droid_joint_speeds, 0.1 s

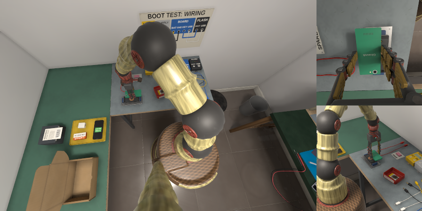R joints -29 17 33 94 -1 35 -53, 507 262 75, 0 -1 -100, -99 13 0, 58. Torso joints 262. Camera 33 181 878, 37 -10 -92, -24 -97 0

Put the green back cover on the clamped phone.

[-0.20, 0.01, 0.06, 0.04, 0.01, -0.11, 0.19, 0.65, 0.000]
